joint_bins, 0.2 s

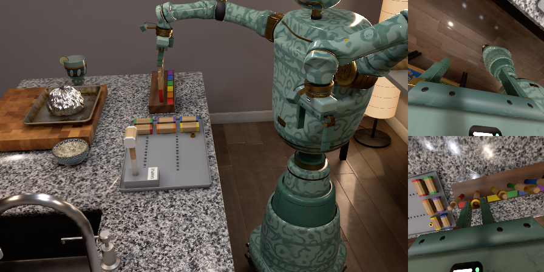R joints 104 70 -92 94 120 -107 74, 496 -444 203, 19 -6 -98, -28 -96 1, 20. L joints 18 135 -13 127 153 -81 41, 297 402 273, 0 0 -100, 0 -100 0, 110. Torso joints 385. Base. Camera 869 1189 837, -28 -81 -52, -94 34 -2

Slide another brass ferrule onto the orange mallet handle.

126 129 128 129 126 130 127 0 128 128 128 128 128 128 128 255 128 128 128 128
